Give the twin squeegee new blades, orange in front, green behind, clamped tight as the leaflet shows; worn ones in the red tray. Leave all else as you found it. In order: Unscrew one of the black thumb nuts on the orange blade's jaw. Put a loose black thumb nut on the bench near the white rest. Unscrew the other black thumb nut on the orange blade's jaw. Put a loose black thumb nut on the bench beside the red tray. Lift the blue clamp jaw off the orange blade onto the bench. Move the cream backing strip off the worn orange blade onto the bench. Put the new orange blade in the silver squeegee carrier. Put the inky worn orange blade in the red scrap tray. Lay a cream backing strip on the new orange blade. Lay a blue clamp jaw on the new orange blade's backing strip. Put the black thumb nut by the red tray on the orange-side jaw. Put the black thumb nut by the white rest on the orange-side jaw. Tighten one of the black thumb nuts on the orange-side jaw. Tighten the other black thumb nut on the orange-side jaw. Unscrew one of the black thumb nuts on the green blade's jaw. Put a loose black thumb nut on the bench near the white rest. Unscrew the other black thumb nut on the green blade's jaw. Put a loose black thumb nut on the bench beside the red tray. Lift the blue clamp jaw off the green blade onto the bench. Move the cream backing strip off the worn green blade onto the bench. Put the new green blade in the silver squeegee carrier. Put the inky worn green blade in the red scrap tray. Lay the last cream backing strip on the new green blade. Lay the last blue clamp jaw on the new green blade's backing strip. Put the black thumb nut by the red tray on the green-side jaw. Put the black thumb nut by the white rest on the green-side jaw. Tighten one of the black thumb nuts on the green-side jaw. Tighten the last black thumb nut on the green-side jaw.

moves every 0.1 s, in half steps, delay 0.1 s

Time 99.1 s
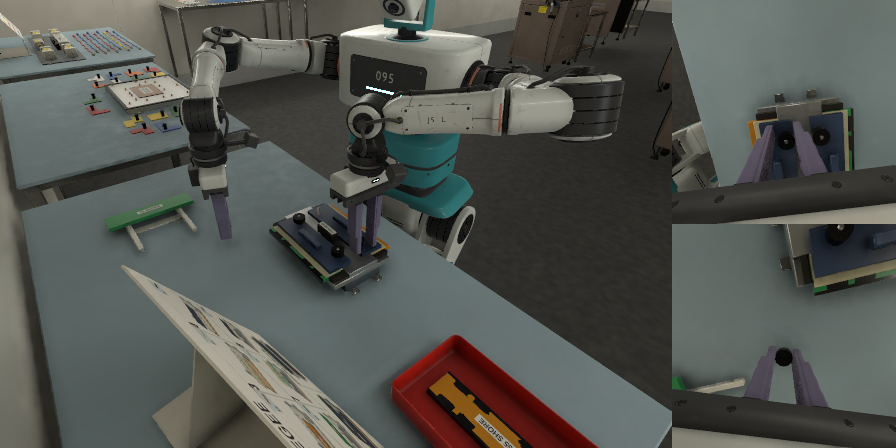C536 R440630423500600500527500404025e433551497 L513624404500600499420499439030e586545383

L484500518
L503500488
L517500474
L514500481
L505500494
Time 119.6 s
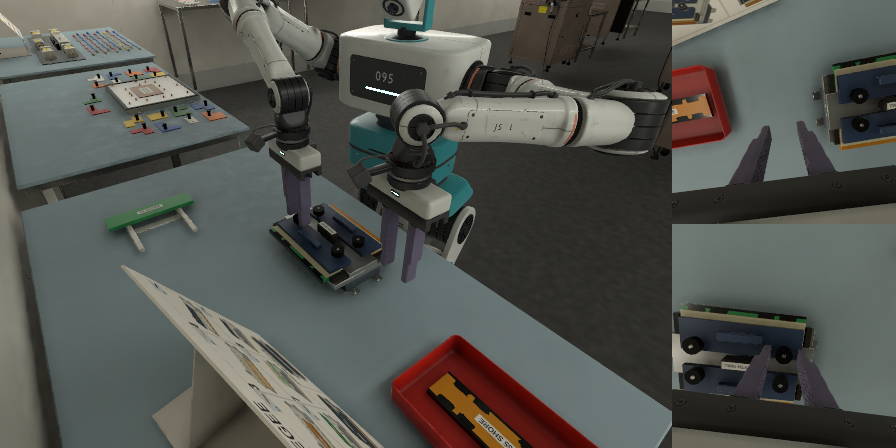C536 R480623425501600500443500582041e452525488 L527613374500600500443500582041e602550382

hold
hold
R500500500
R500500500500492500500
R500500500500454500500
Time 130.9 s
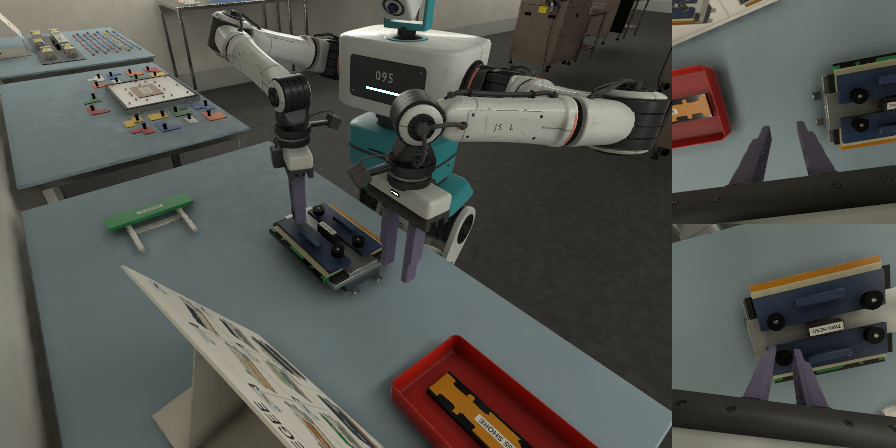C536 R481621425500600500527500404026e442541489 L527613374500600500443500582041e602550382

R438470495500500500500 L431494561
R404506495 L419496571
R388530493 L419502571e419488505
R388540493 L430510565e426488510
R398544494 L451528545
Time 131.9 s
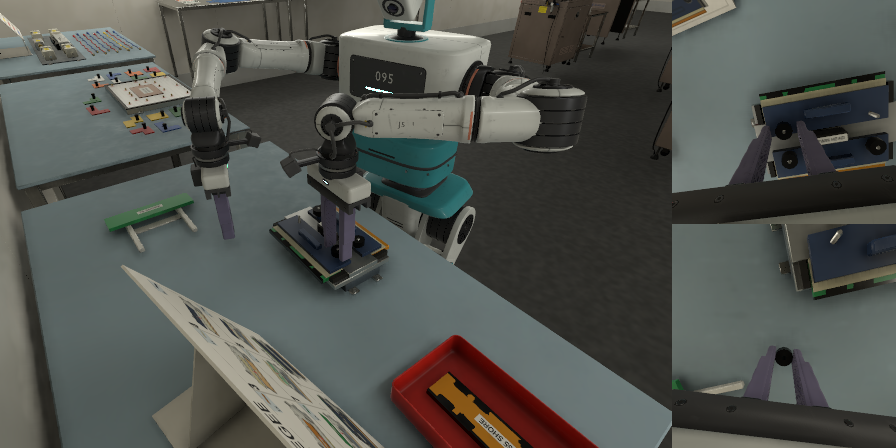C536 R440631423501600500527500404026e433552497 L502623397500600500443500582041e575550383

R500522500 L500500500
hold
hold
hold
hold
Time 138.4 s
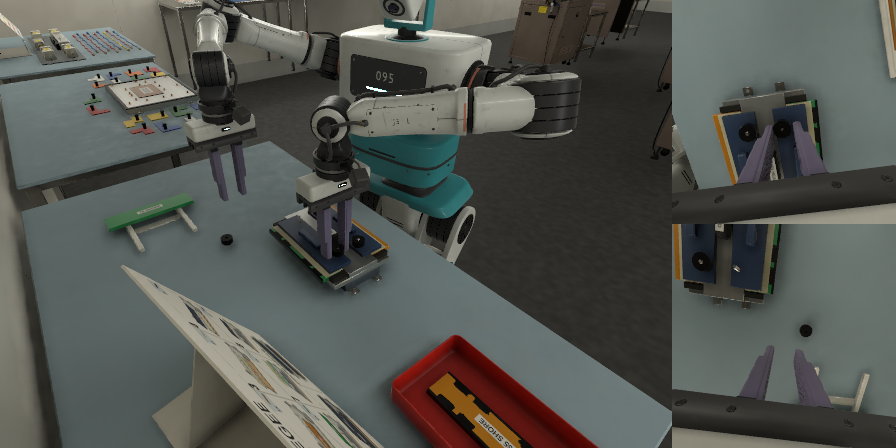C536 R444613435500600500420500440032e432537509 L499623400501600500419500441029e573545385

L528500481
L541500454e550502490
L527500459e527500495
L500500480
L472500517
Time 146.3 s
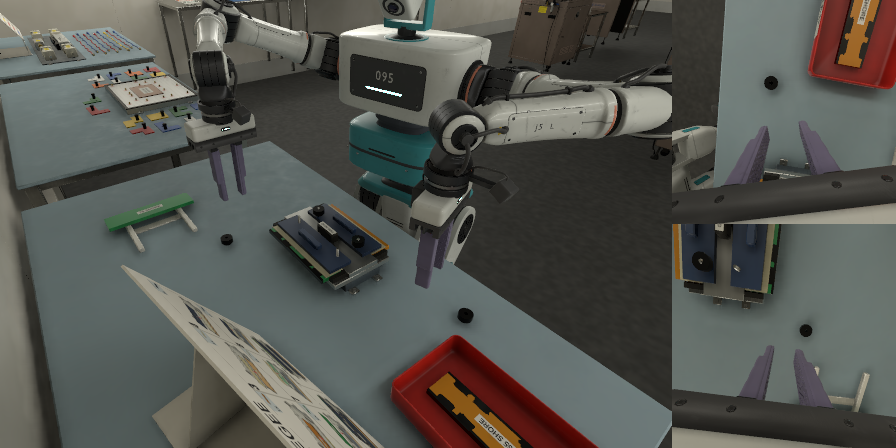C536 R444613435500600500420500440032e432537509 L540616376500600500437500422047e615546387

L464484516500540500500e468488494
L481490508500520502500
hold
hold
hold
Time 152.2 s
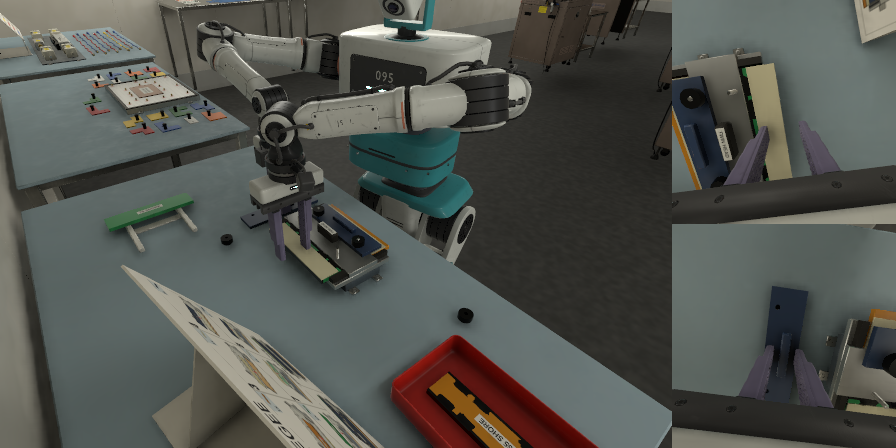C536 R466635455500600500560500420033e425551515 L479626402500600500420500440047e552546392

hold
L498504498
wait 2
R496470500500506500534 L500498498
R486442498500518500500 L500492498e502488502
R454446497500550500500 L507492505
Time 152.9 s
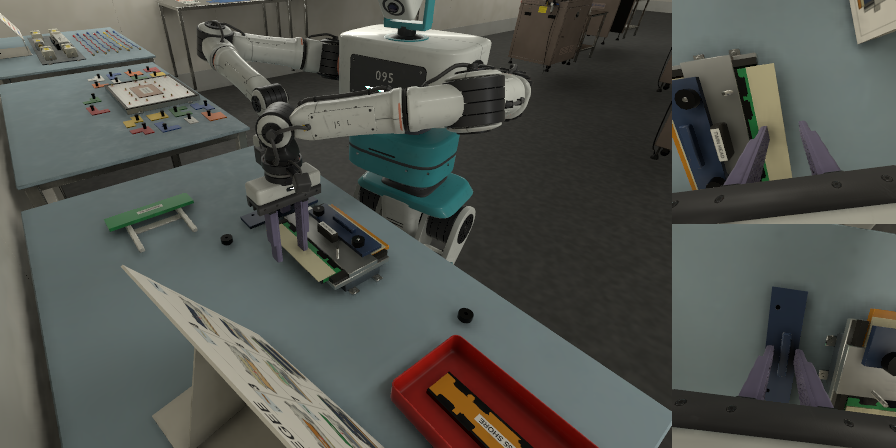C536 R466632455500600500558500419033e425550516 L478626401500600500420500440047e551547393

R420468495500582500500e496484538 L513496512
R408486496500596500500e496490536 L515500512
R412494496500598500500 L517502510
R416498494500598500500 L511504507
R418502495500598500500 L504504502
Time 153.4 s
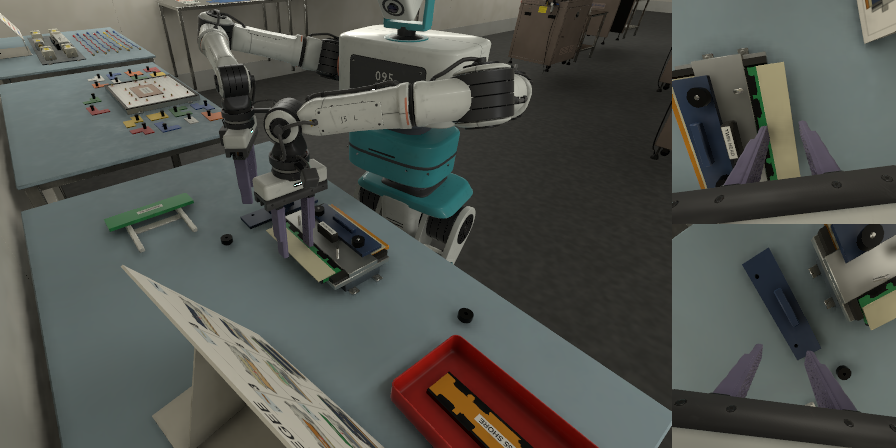C536 R447624454501600500489500401067e424546525 L481626404500600500420500440047e554544392

R422504495500598502500e499498508 L500506500
R424502495502598502500e502492502 L500508500500500500486
R424500493500598502500
R422500495500598502500
R422500495500598502500
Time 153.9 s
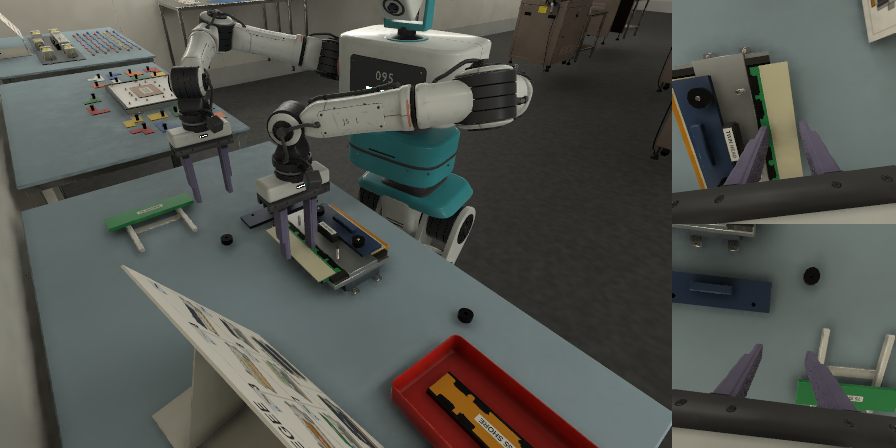C536 R425624453501600500413501451067e424546527 L482627404500600500420500440044e555545392

R420502495500598500500
R416502494500598500500
R416502494500596502500
R420500495502586502500e506502468
R426500496502574502500e508502465 L500500500
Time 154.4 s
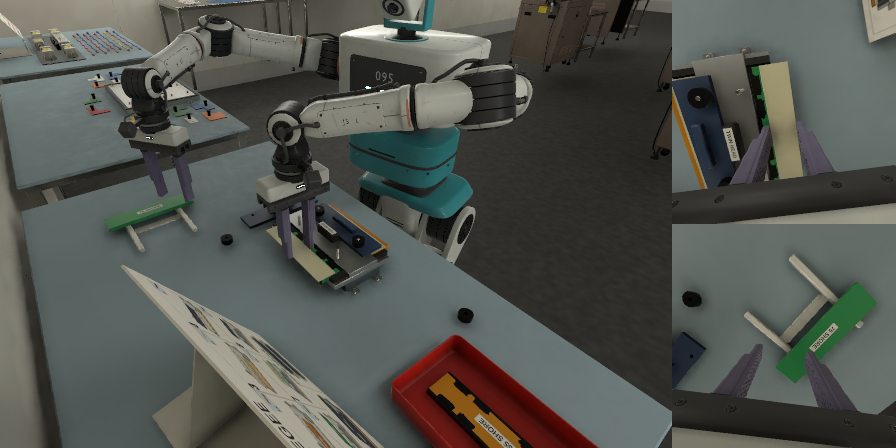C536 R402624451501600500409501542067e424548523 L482627404500600500420500440039e555545392

R440500495500556502500 L500490500
R456500495500538502500 L500480500
R476500497500520502500 L500476500
R492500499 L500478500
hold
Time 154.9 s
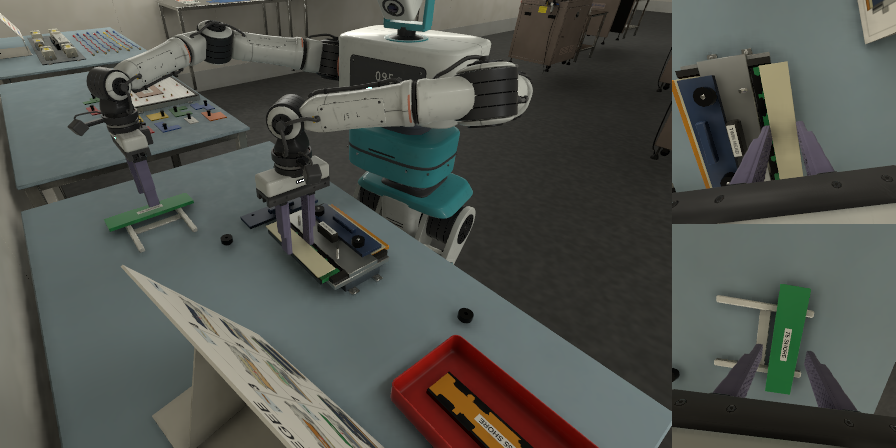C536 R388624451501600500439500579067e426550515 L482624404500600500420500440039e555544392

hold
L500500498
hold
L500500500
hold
R498506500 L502484498500496500500
R492518497 L509452495500492500500e512472503
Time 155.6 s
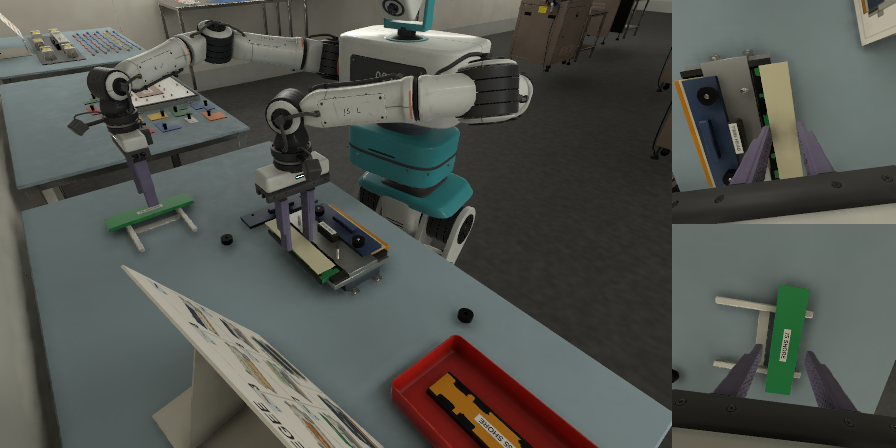C536 R388624451500600500439500579067e426550515 L482622404500600500420500440039e555543392

R492526497 L535448478500472500500e537466494
R498528498 L574472450500440498500e575476476
R500526500500502502500 L602500431502418498500e600488469
R500524500 L609514426502406500500e608494474
R500518502500500500475 L609522430500400500500e605500482
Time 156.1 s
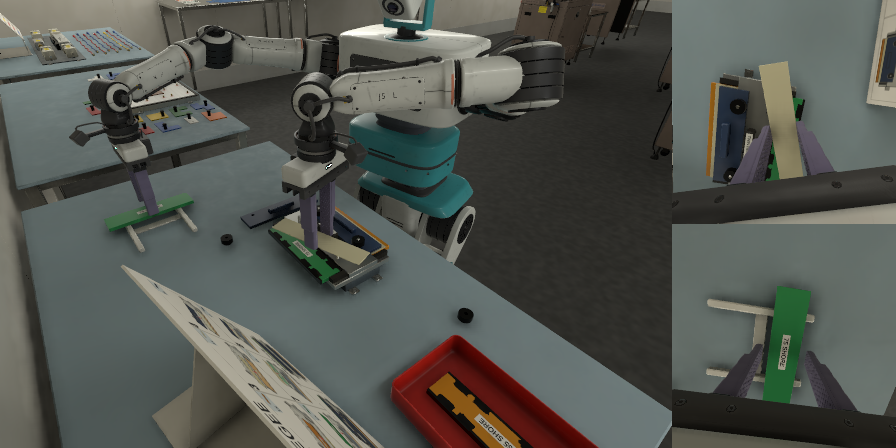C536 R387630450500600500439500579067e425553514 L496614394500600500451500413039e571537388

L607524430500398498500e598506487
L598534435500404498500e585510494
L585548443500418498500
L559560460500434498500
L533566478500452498500e521538490
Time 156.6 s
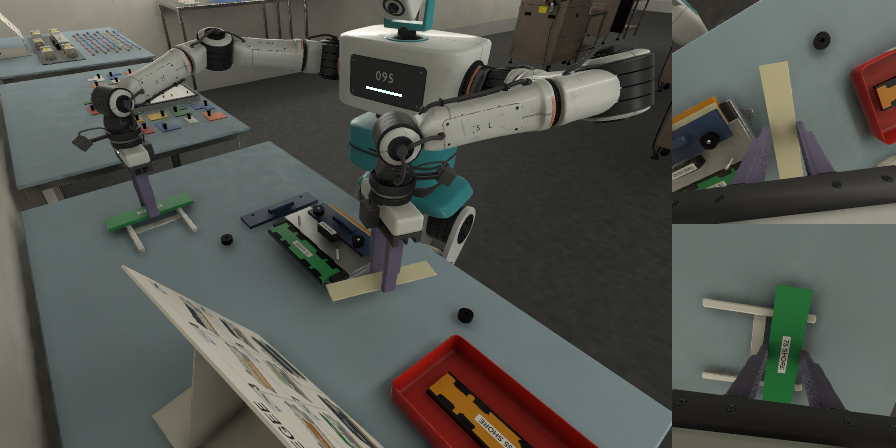C536 R387633450500600500439500579049e425554514 L523623375500600500538500408039e597539385

L513560489498472500500e509540489
L504546496498488500500e501528492
R500492500500500500504 L500530500500498500513e496510498
R500480500 Le498502500
R500470500
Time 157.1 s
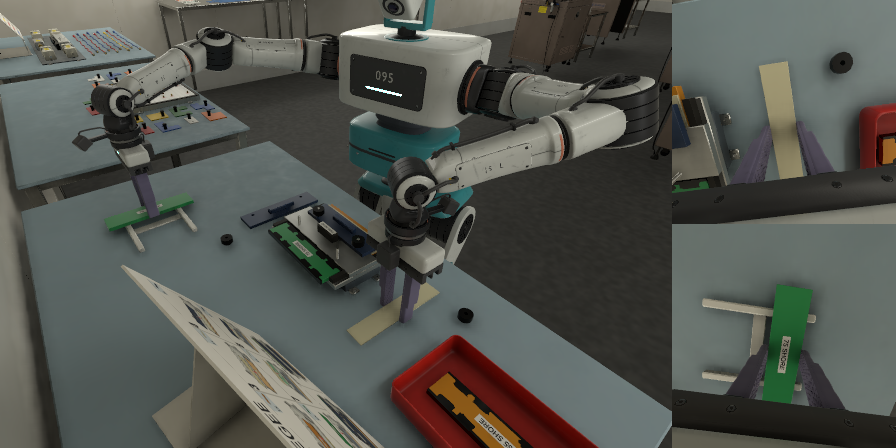C536 R386632450500600500439500579049e425554514 L528637372500600500560500420039e599547383

R500472498
R500480500
hold
hold
hold
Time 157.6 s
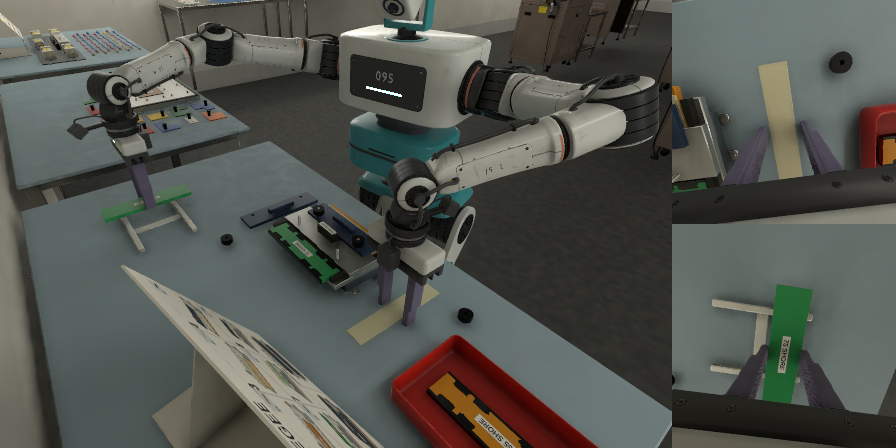C536 R387626450500600500439500579049e426551514 L528637372500600500560500420052e599547383

R528492497500478500500 L498470502500504500495
R559484497500454500500 L492438503502514498500
R579476497500434500500 L461422504505536494500
R589474494500418498500 L427426506509562491500
R589476494500410498500 L399448517515580488500e370488507
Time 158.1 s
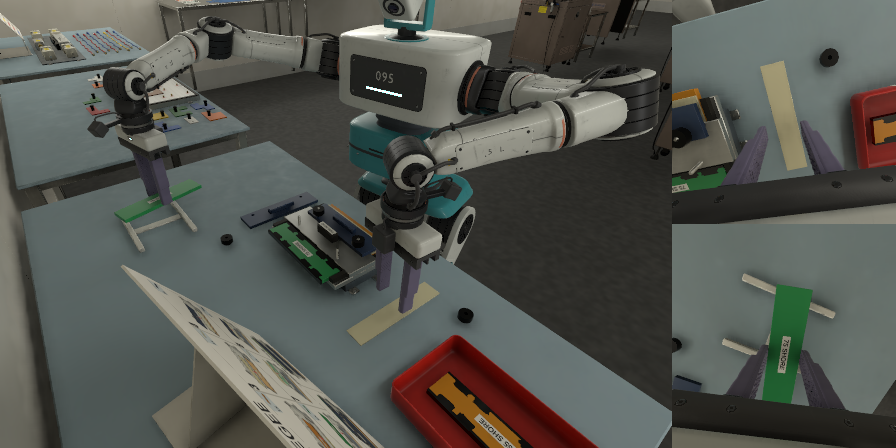C536 R398623450499600500417499556049e425548519 L525626372502600502549501413052e596544383

R587476496500408498500 L390470532519588488500e351502519
R587474496500410498500e503482508 L392482550521592492500e356514530
R587476496500414498500e504482500 L398486565525594497500e364524541
R579478495500426498500 L410490580528590499500e379526551
R567482498502440498500 L423496590528582499500e395526558
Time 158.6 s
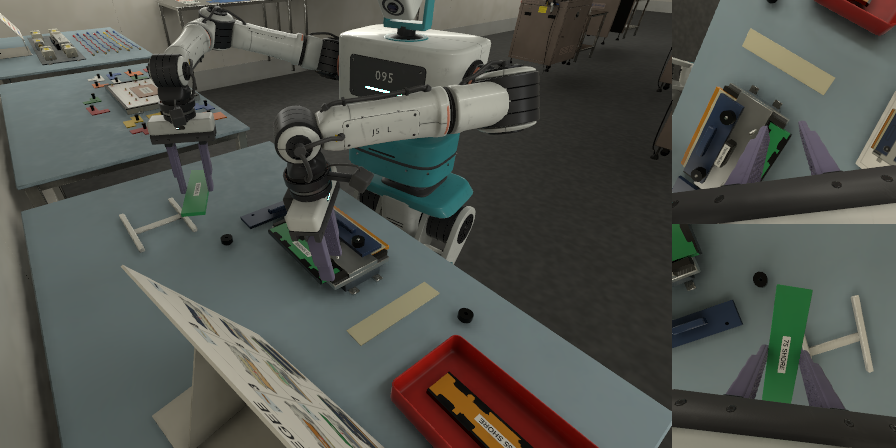C536 R422617448499600499403499474049e425543523 L496617384518597514469519407047e558546390

R553484498500456500500 L442508588522568501500
R538488498500472500500 L457522576518550502500
R520494498500486498500 L477542544512528503500
L492556513504510502500
L500550500
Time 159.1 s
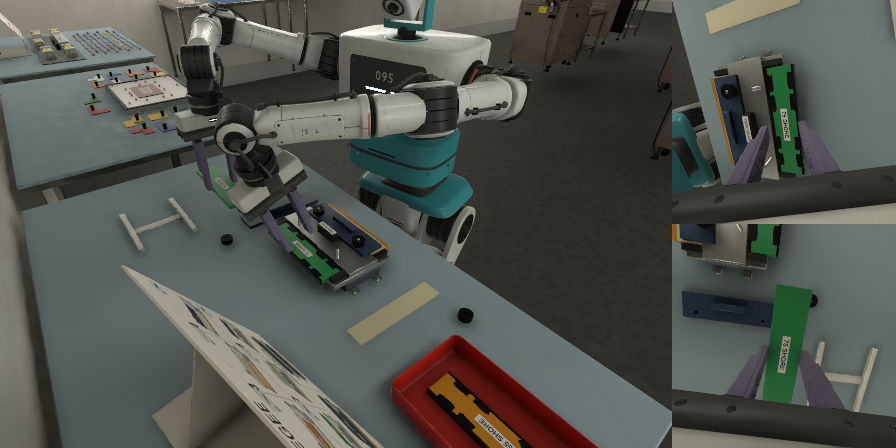C536 R435613447500600500420500440049e426541522 L482621404528594520425534443047e538554402

L500536500500500500500
L500518500
L500506498
L496504496
L493504493
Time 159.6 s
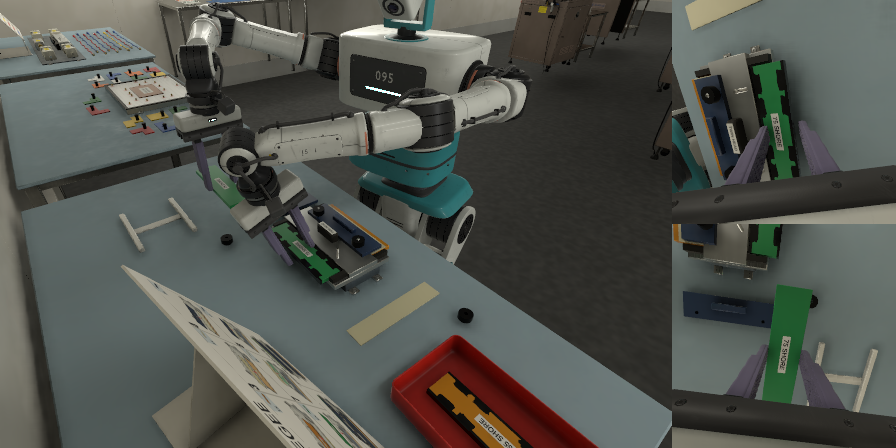C536 R435613447500600500420500440049e426541522 L482629405528594521425535444047e537558402

L489504491
L489504491
L493504493
L496504498
hold
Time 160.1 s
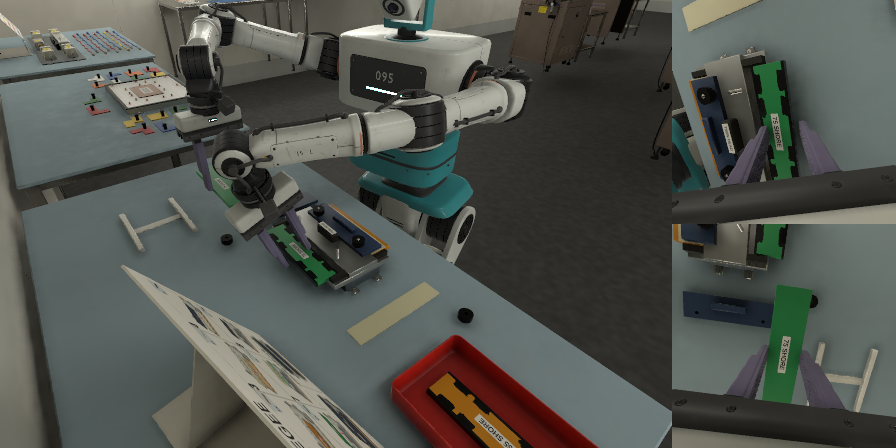C536 R435613447500600500420500440049e426542522 L480629403528594521425535444047e534559404

hold
L498500498
L498496498
L504496502
L511498507500502502500e516486484
L513500510e514484485
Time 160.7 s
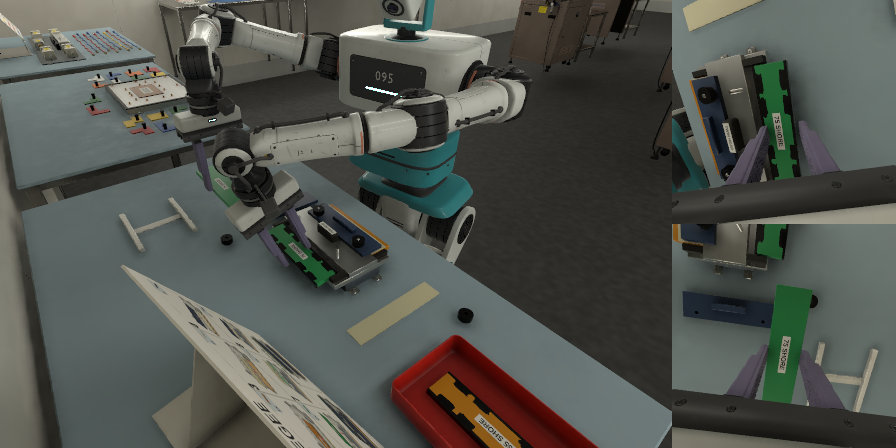C536 R435613447500600500420500440049e426542522 L481629403528594520425534444047e535559404

L511502507500500500515e513490489
L507500505e507500493
L502500502e502500498
hold
hold
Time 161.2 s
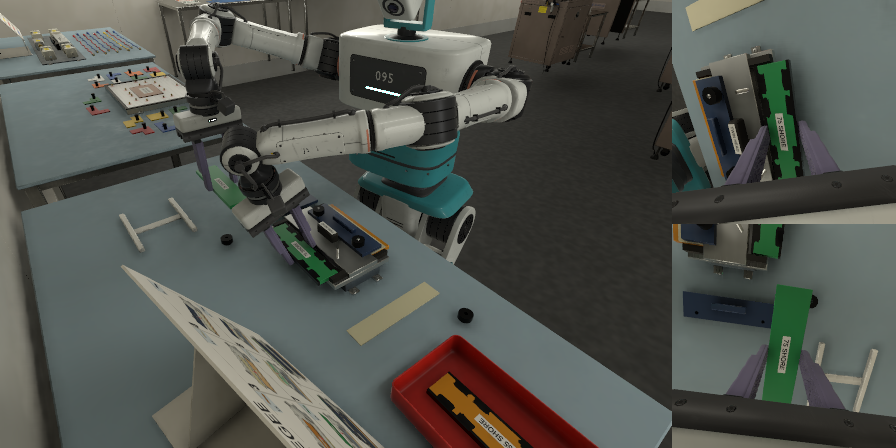C536 R435613447500600500420500440049e426541522 L483629405528594520424534445054e538557401

hold
L500500500500500498500
L500504500505500493500
L502508500510500487500
L502510502507500491500
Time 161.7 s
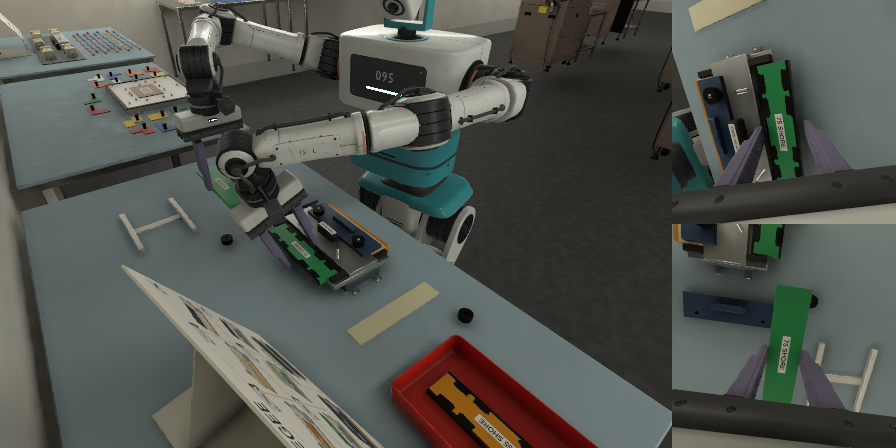C536 R435613447500600500420500440049e426541522 L483629405531592523426539445062e536558403

L502508502502500496481
L500506500
hold
hold
hold
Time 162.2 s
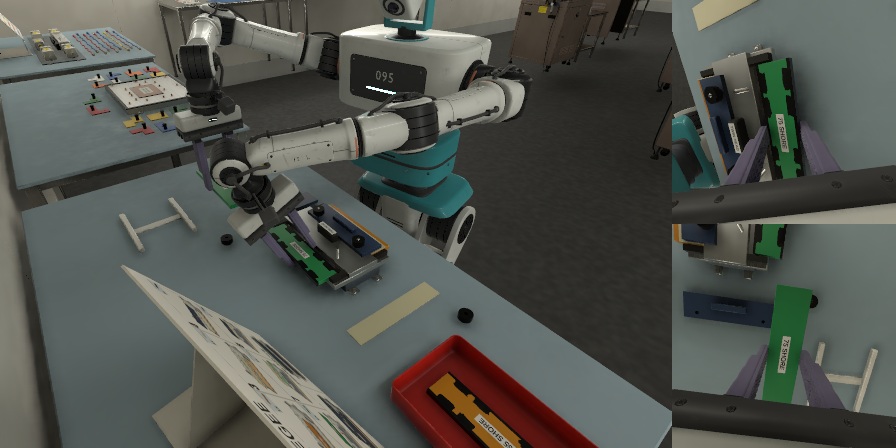C536 R435613447500600500420500440049e426541522 L483630405535590525427543447048e532561407

hold
L500504498
L500496498
L500484498
L500476498
L500478500
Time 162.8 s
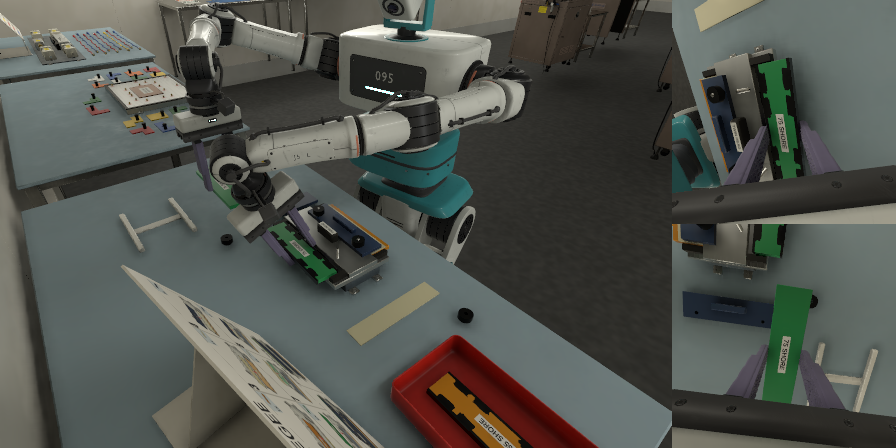C536 R435613447500600500420500440049e426542522 L483628405534591525427542446048e533560406

L500488500
L500496500
L500498500
hold
L500494500
L500464500
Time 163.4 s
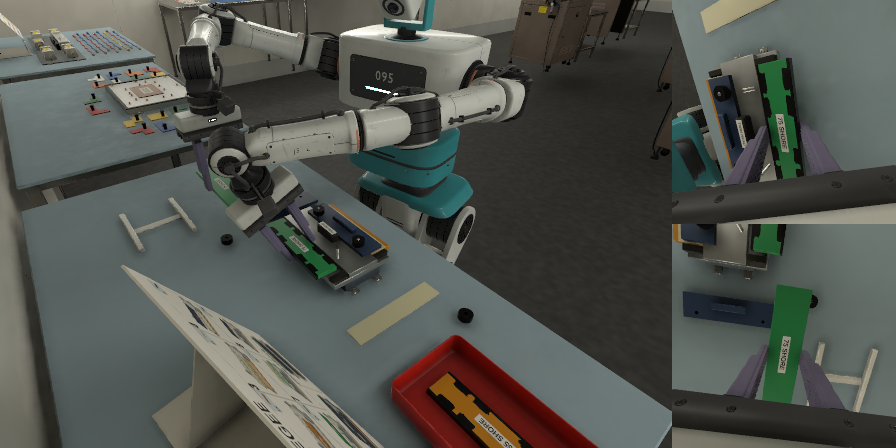C536 R435613447500600500420500440049e426541522 L483626405534591525427542446048e533559406

R506500497 L505436494
R527498479502500498500 L533438461498500504500
R549496457504500496500 L563458425495500507500e578456436
R574494436507500495500 L580482400495500509500e596466432
R589492424509500493500 L584498397493500511500e600482437
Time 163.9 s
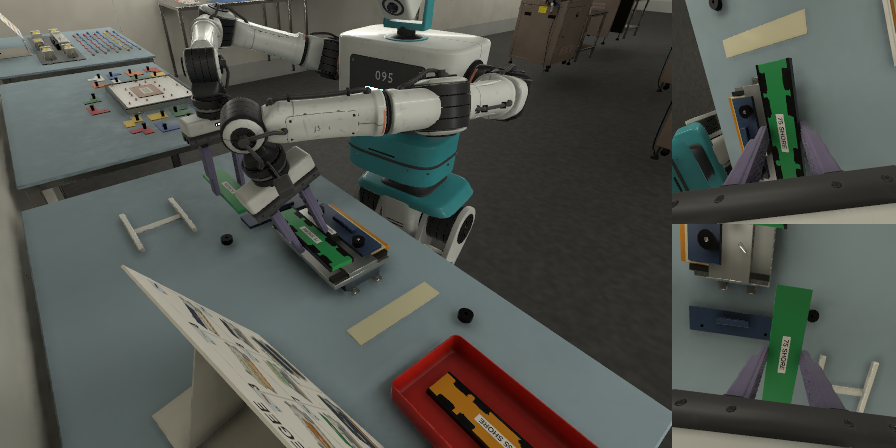C536 R442613441502600503420503440049e428541515 L492613394530593522425537445048e541550399

R596492420509500493500 L584506397491500511500e601490447
R598494419509500491500 L584506397491500511500e597492459
R596494418509500491500 L584506397490500513500e592494466
R594496420509500491500 L584506395490500513500e590500474
R587502427509498493500 L584506395490500513500e583504481
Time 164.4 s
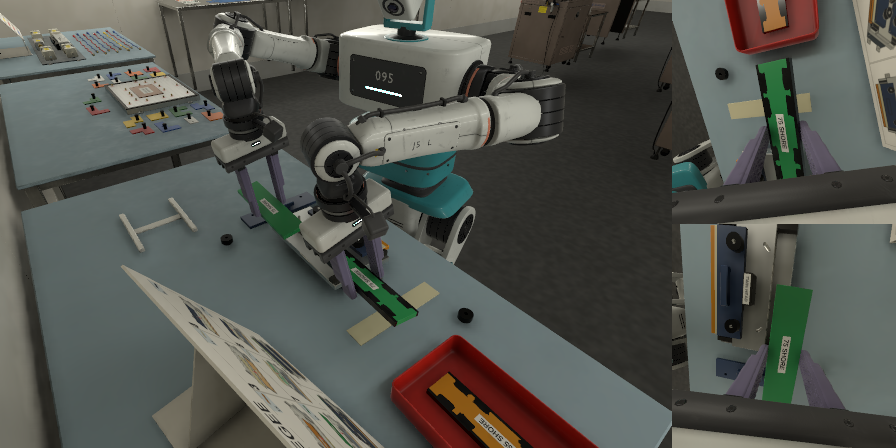C536 R469611418511599513420516442049e444542486 L515615365519597514421523443048e569547385

R574512436507500495500 L582506397488500513500e574506486
R549530457502500496500 L582506397489500511500e563510491
R525546479500500498500 L582506397491500511500e553514494
R507546491 L578506402491500511500e543512497
R500536496 L573504410491500509500e530510499
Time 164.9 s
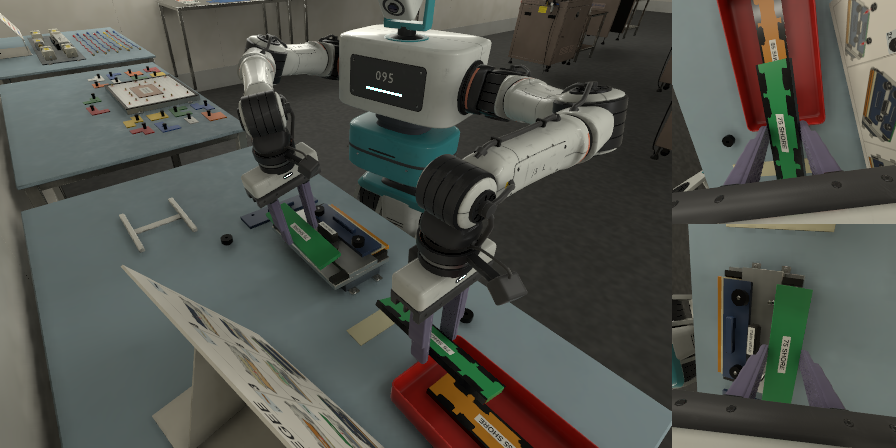C536 R483619406515597518422522442049e463550469 L538617335507600506420509441048e589550381

R498520500 L563502423493500507500e514510500
L552502435493500505500e502510498
L540502450496500504500e494508499
L528502463496500502500
L514500480
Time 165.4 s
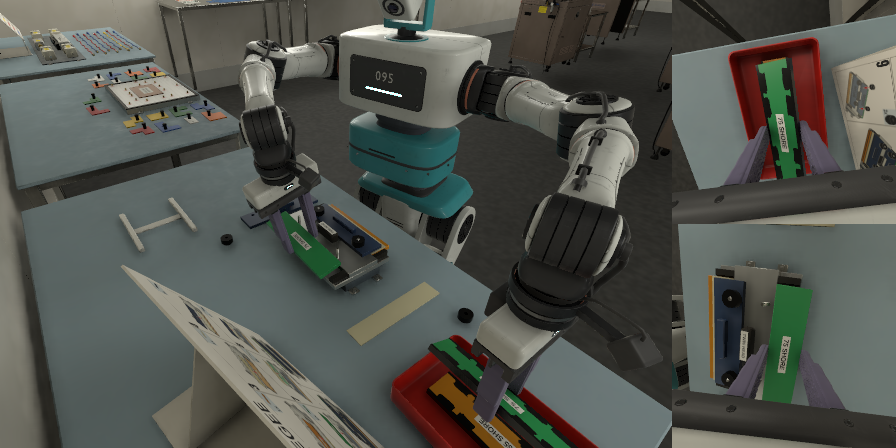C536 R483622406515597517422522442049e463553468 L553618317500600501419501441048e592553381

L505500494
hold
hold
R500504500 L500520500500500502500
R500508500 L500540500
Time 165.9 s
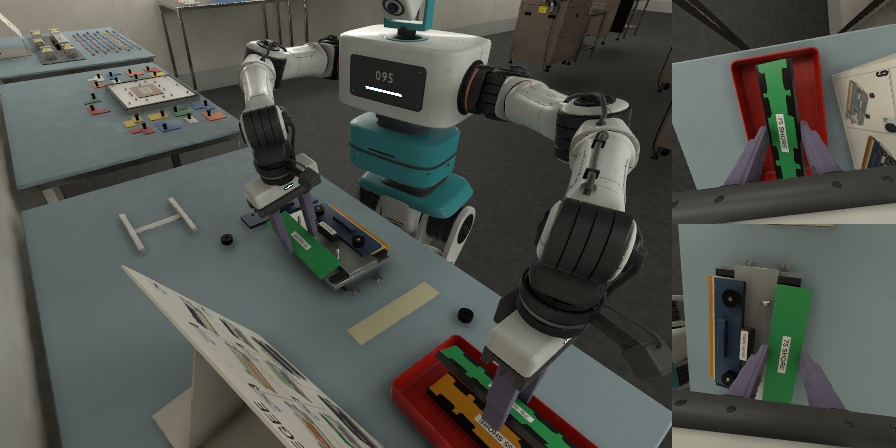C536 R483622406515597517422522442049e463552468 L554618315501600500419500441048e591553381

R500512500 L500548500
R500510500 L500544500
R502506500500500498500 L498538502
R504504496 L500530502500500500516
R502506496496500496500 L500516500
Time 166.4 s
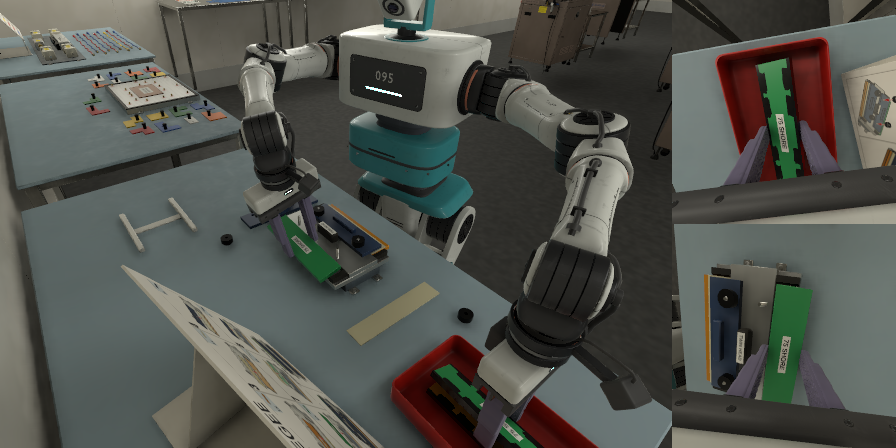C536 R483625405515597517422523442049e462554468 L554630316500600500419500441048e592559380

R502510500493502495500
R500510502493502495500
R500510502
R500506500
L500494500500500500488
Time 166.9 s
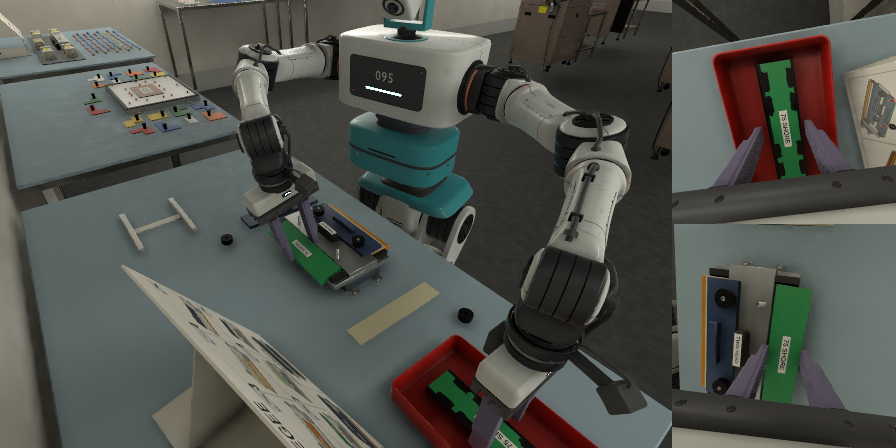C536 R483627405518597513422523442050e458555470 L554632316500600500419500441064e592560380

R500502500 L500464500
L497434506500496500500
L484428534500474500500e524456505
L470440567502452500500
L462468588502436500500
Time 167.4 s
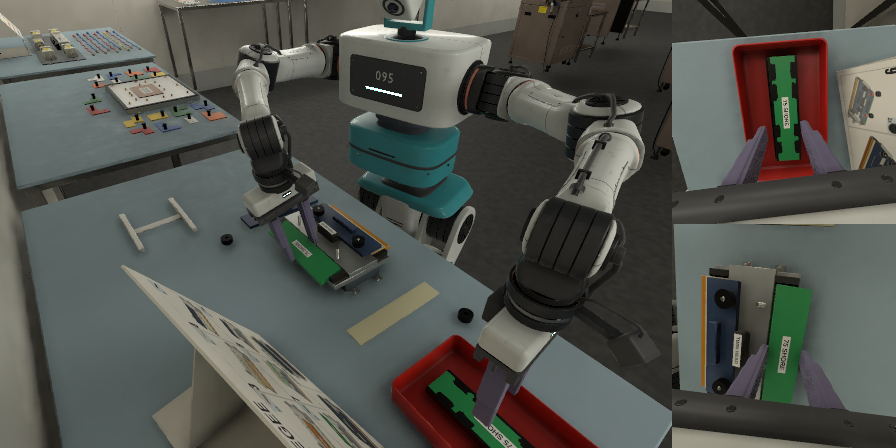C536 R483627405518597513422523442049e459555470 L551618321500600500428500431052e595553381

L455496597502424500500
L452508601502418500500e529488507
L450512603502416500500e517488506
L452514603502414500500e506492503
L452516605502414500500e498492502
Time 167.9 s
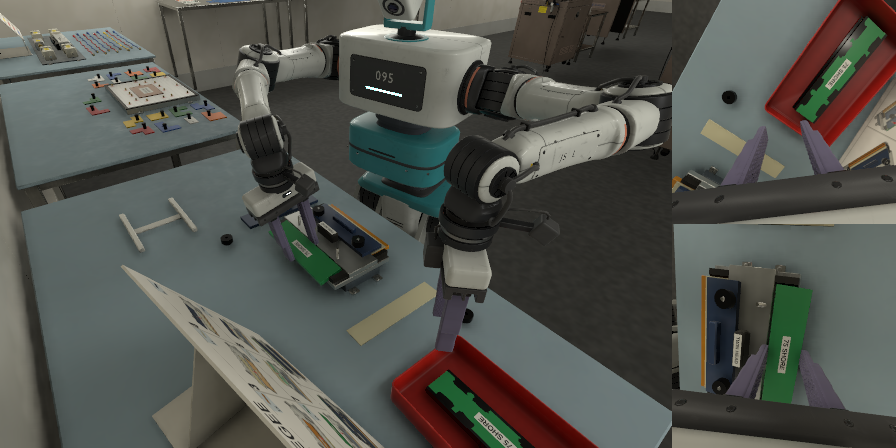C536 R483627405518597513422522442049e459555470 L539617348500600499493499400052e606549383

L452520601504420500500e486494498
L458528586504434502500e484494498
L468536565502448502500e482502496
L481540542502462500500e484506496
L490536521502476500500e490508497
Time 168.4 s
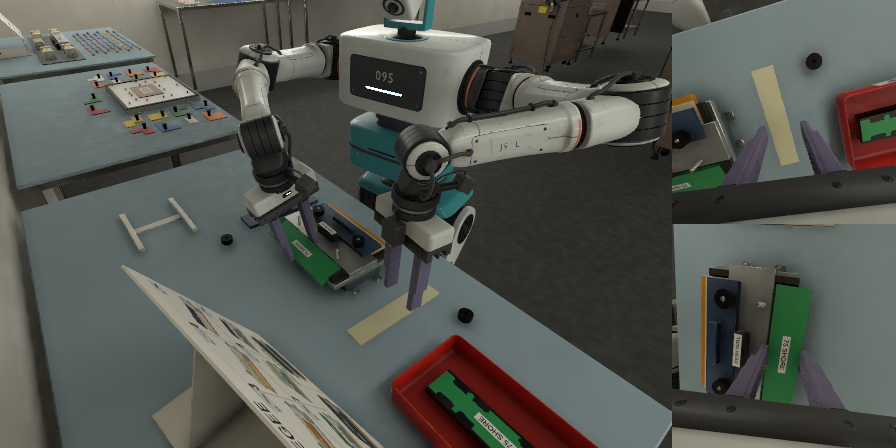C536 R483627405518597513422522442049e459555470 L529625371500600499553499415052e603547383

L495520507502488500500
hold
hold
R500502500500500500510 L500522500
R500502500500500500507 L500542500
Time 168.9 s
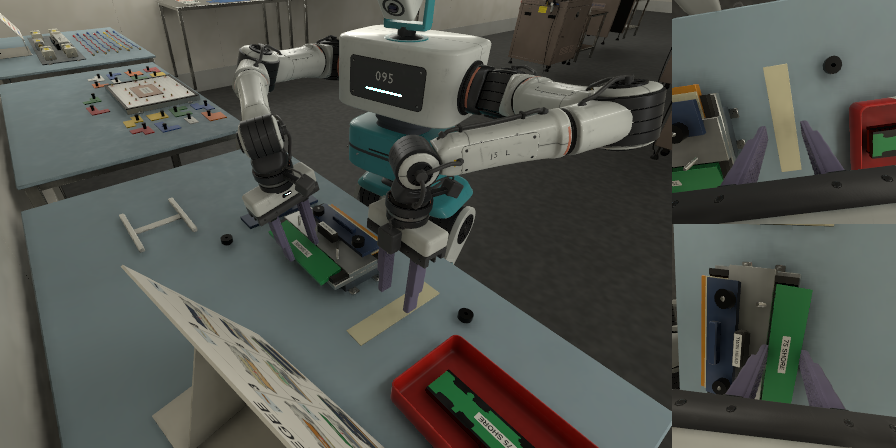C536 R483627405518597513422522442049e459555470 L528629372500600500560500420052e601548383

L500542500
L500532500500500502481
L500520500
L500506500
hold
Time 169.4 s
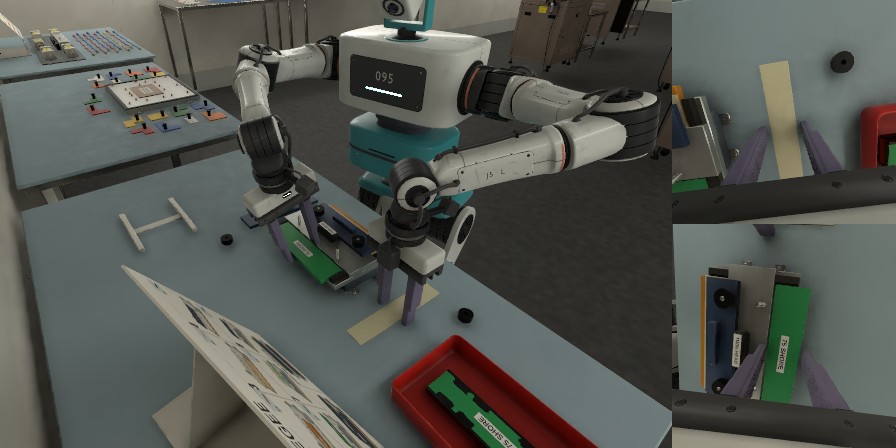C536 R483628405518597513422522442056e458555470 L528637372500600500560500420049e601552382

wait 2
R500500500
R502500502
R506500503
R506498505
R506498505
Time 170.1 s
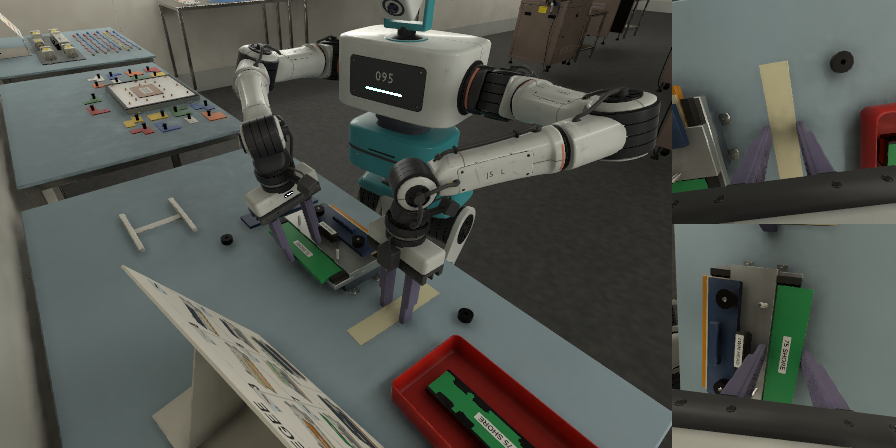C536 R484628406518597513422522442057e458555470 L528637372500600500560500420039e601552382

hold
L500500500
R498498498 L500488500
R496496498 L500474500
R496486498 L500470500
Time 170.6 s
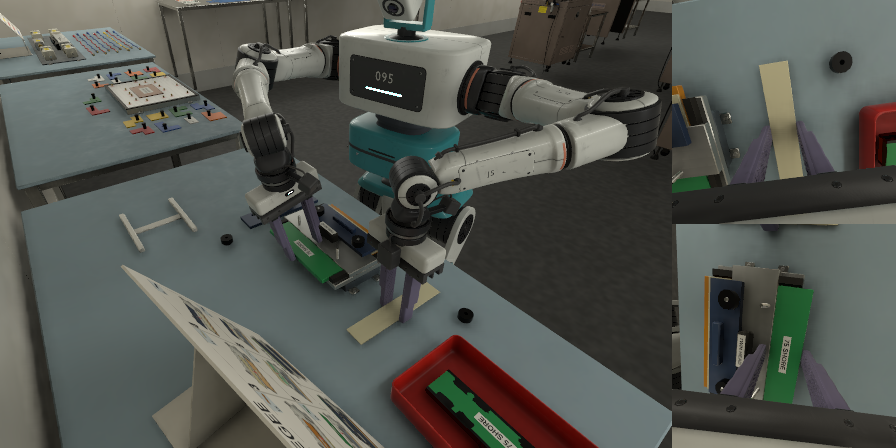C536 R484627406518597513422522442056e458554471 L528635372499600500560501420039e601552382

R498478498 L500476502
R500484500 L500486500
hold
hold
L500500500
R498496500500500500476
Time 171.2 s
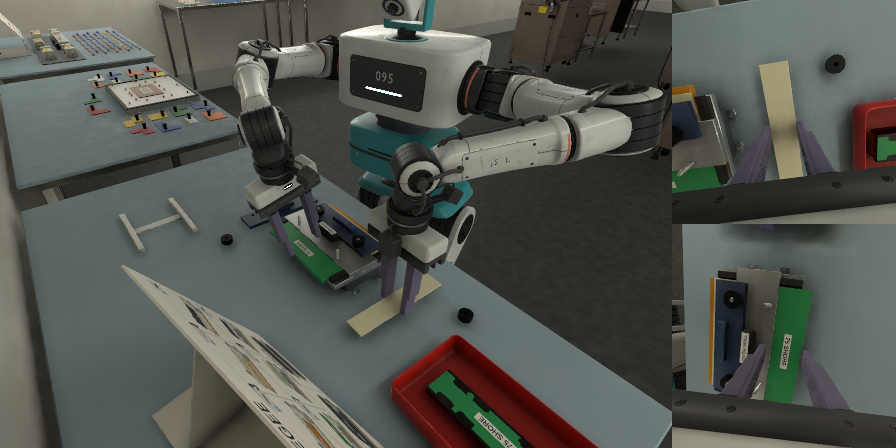C536 R484624406518597513422522442056e458553471 L528631372499600500560501420039e602550382

R498472500500498500500
R491448507498490500500
R460460534492464499500
R429486560484438500500
R425506578482422500500
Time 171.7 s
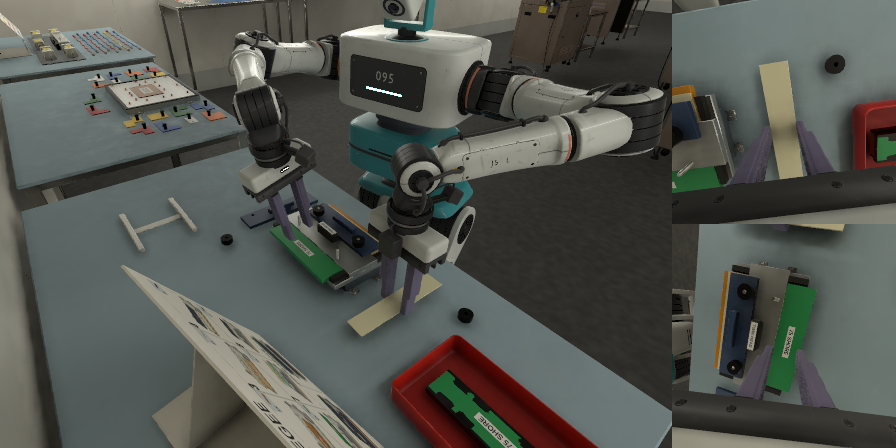C536 R480616409516598513430520431033e454549474 L528631372499600500560501420039e602550382

R436516585482412500500e418496587
R454524587484408502500e432498585
R468526589485408504500
R484524591489414505500
R496522590491422505500
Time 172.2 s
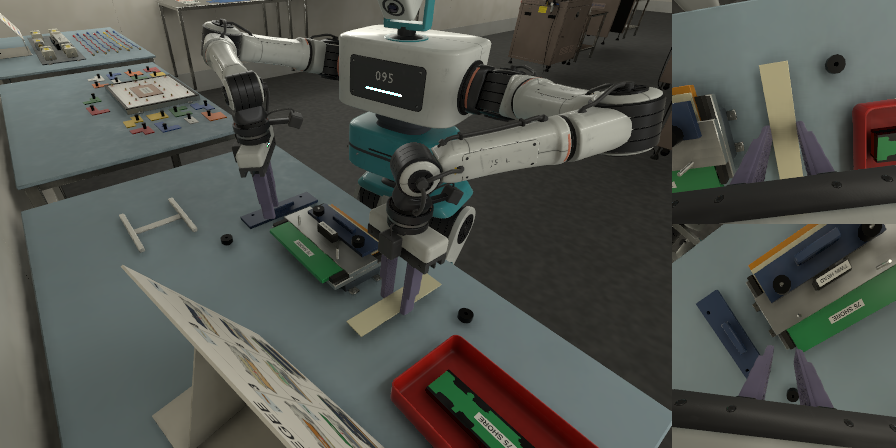C536 R464621432507600504504504400032e433547499 L528631372499600500560501420039e602550382

R507518581495436506500
R512514568497452506500
R512512552498466504500
R510510537500478502500
R506504521502490500500
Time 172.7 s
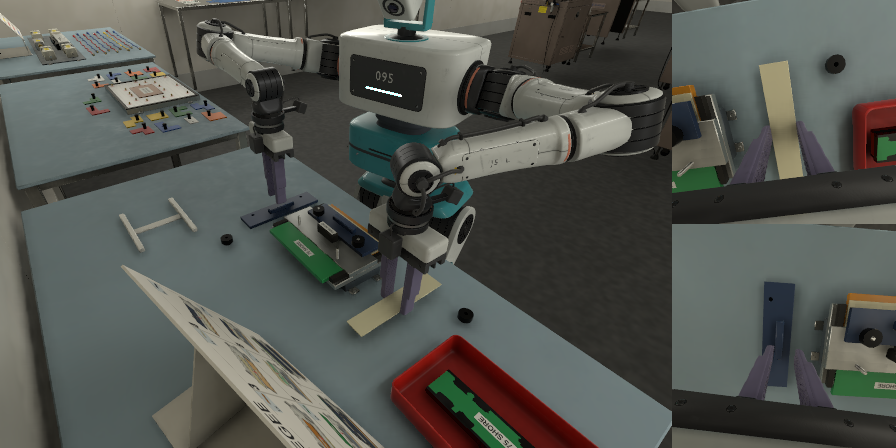C536 R466625452500600499556499417032e425550516 L528631372499600500560501420039e602550382

hold
hold
R500500500500500500500
hold
R500504500
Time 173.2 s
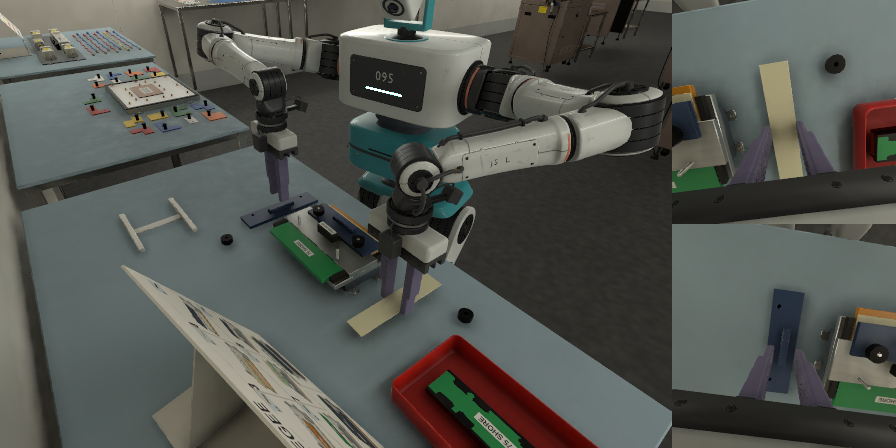C536 R466626455500600500560500420032e425550517 L528631372499600500560501420039e602550382

R500522500e500502496
R502538500
R502540500500498500500
R502532500500498500468
R500518498
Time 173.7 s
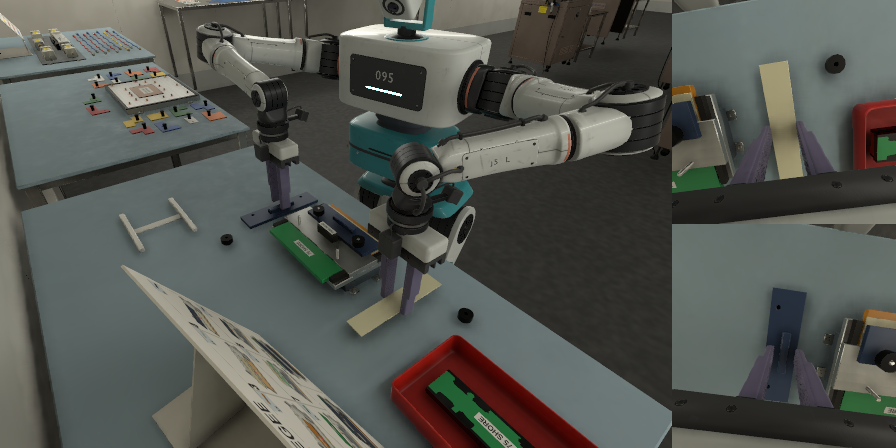C536 R467632455500600500560500420032e425552516 L528631372499600500560501420039e602550382

hold
hold
hold
hold
R500498502
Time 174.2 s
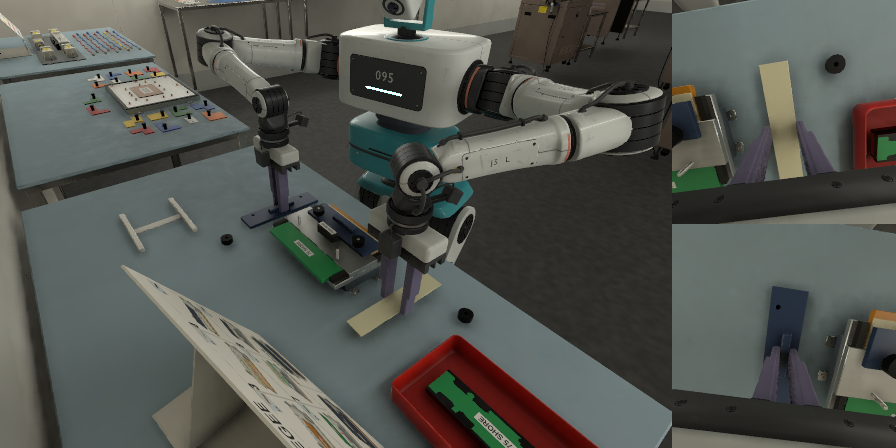C536 R467635455500600500560500420014e425553516 L528631372499600500560501420039e602550382

R500486502
R500472500
R500468498
R500472498
R500484500
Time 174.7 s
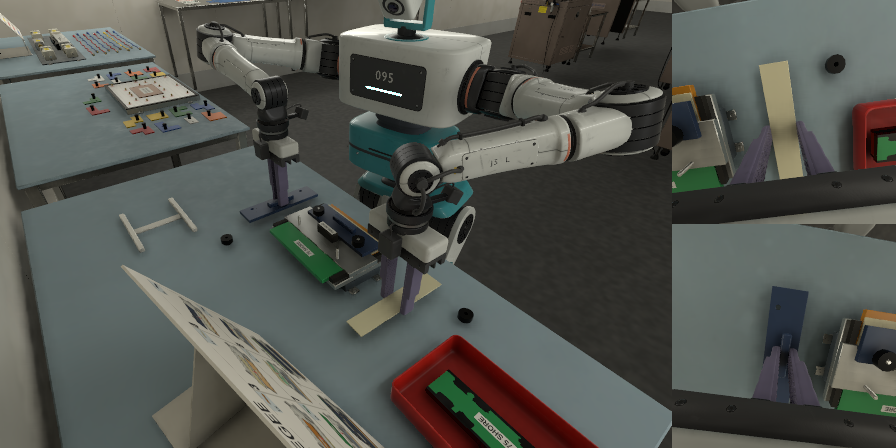C536 R467630455500600500560500420014e425552516 L528631372499600500560501420039e602550382

hold
hold
R513486528500530500500
R526474555500564500500
R536468558500584500500e501470530
